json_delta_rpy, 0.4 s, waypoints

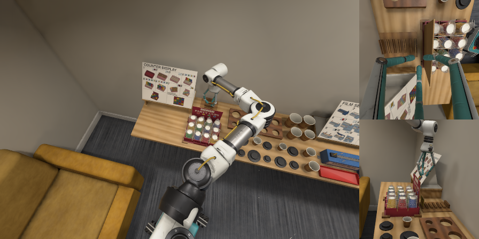R 184 -793 232, -1 4 -100, 25 97 4, 26, tips 0 -20 200, 17 9 200, -17 10 200. Base. Head -59 60. Camera 6 -72 1217, 26 -43 -87, -86 -52 0

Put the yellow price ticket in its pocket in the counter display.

{"arm": {"position": {"x": 1.1, "y": -11.1, "z": -19.8}, "rotation": {"roll": 2.6, "pitch": -1.9, "yaw": 30.8}, "thumb": {"thumb_x": 0.0, "thumb_y": -0.2, "thumb_z": 0.2}, "index": {"index_x": 0.3, "index_y": 0.1, "index_z": 0.1}, "middle": {"middle_x": 0.2, "middle_y": -0.5, "middle_z": -0.4}}, "base": {"forward": 0.0, "left": 0.2, "turn_left": 0.0}}
